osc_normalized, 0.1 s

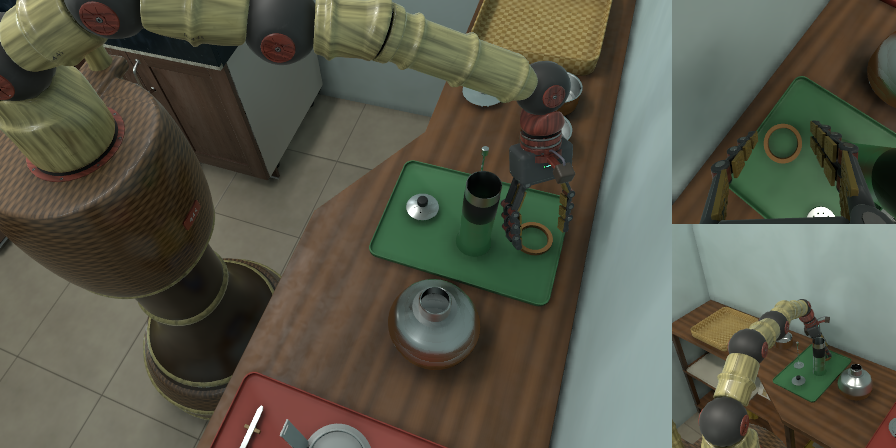R 863 145 56, 20 -34 -92, -84 -54 2, 84. Base. Camera 766 -427 930, -27 47 -84, 94 31 -13

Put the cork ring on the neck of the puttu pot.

[-0.004, 0.009, -0.010, 0.000, 0.000, 0.000, -0.27, 0.000, 0.000, 0.000]
